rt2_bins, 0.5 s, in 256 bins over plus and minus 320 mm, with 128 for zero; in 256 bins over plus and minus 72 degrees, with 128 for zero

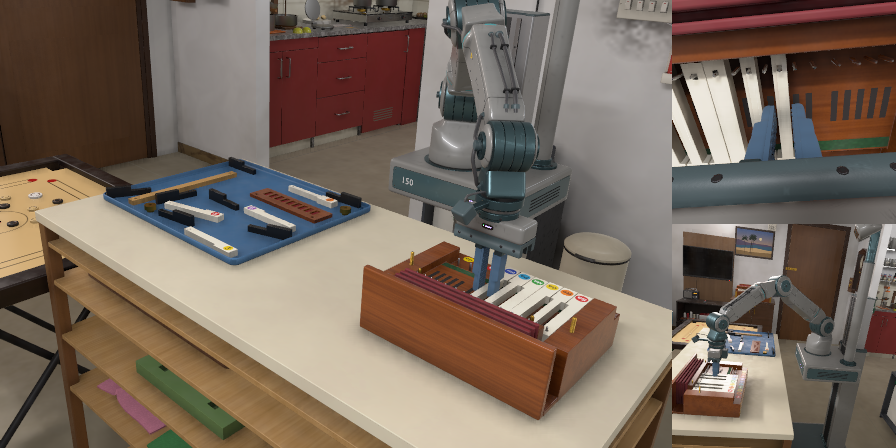R 579 377 89, 0 0 -100, -1 -100 0, 14. Base. Camera 1388 765 551, -69 -60 -39, -67 74 4

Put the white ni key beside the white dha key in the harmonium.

0 127 125 144 128 128 130 222 128 128 128
